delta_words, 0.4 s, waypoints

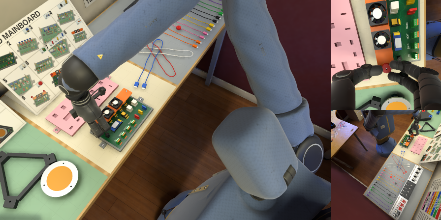R -237 812 421, 1 100 0, 72 -1 -70, 13, tips 0 -19 158, 15 18 161, -15 15 161. Base. Camera 1618, 2 85 52, 100 -3 0

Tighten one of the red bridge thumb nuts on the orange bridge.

R right 2 up 1 away 2 tipaway 1 cw 47 close 13t500512494i500489495m500490494
